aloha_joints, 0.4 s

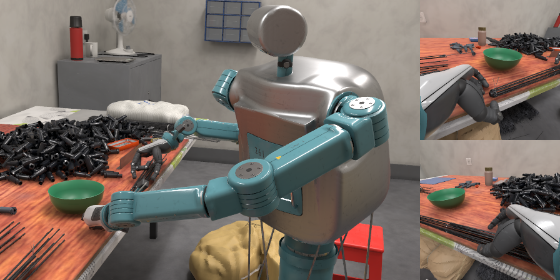R joints -37 13 53 137 69 -48 29, 329 -419 24, 46 48 -75, 73 -68 1, 28, tips 15 16 124, 15 77 126, 6 41 70. L joints 86 -3 -89 46 128 -42 -16, 561 -167 2, -52 -48 -71, -65 76 -4, 24, tips 16 -20 107, 16 -74 108, 6 -43 74. Torso joints 123. Camera 1037 902 553, -57 -78 -26, -81 58 4
[1.497, -0.044, -1.550, 0.796, 2.226, -0.734, -0.280, 0.25, 0.016, -0.020, 0.107, 0.016, -0.074, 0.108, 0.006, -0.043, 0.074, -0.640, 0.219, 0.919, 2.399, 1.197, -0.843, 0.504, 0.29, 0.015, 0.016, 0.124, 0.015, 0.077, 0.126, 0.006, 0.041, 0.070, 0.123]

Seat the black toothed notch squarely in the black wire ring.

[1.499, -0.044, -1.548, 0.791, 2.227, -0.739, -0.282, 0.26, 0.016, -0.019, 0.107, 0.016, -0.074, 0.107, 0.006, -0.043, 0.074, -0.633, 0.214, 0.900, 2.384, 1.202, -0.838, 0.492, 0.30, 0.015, 0.016, 0.124, 0.015, 0.076, 0.126, 0.006, 0.046, 0.084, 0.122]
